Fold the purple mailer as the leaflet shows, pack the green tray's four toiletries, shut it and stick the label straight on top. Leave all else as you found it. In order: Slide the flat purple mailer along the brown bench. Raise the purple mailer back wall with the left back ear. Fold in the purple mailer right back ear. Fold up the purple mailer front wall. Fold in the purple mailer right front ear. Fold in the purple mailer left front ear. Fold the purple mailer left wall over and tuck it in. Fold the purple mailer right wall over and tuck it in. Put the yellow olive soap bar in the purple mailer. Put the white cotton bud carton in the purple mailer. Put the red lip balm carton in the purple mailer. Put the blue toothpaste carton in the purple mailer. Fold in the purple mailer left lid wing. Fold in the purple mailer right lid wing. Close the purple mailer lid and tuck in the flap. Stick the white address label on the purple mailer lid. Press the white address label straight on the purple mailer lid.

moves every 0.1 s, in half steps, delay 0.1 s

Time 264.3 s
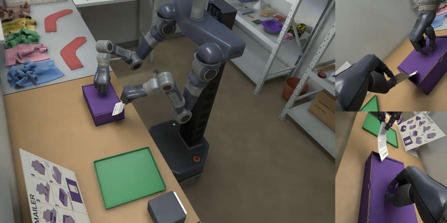C546 R437748517499600495500495400002t515535624i516559626m507543574r490540566l479539559e468749593 L467728483463593498593538505000t515459624i517448625m506456565r490460558l479460552e537760499

L501472502
L501478502m500499498r499499499l500499499
hold
hold
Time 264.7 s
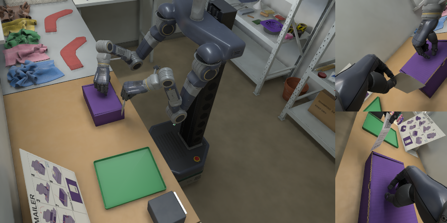C546 R437748517499600495500495400002t515535624i516559626m507543574r490540566l479539559e468749593 L467724483463593498593538505000t515459624i517448625m507455563r490459557l478459551e532758497

Rt500496500 L502500499r500498499
hold
R502498503
R500474507
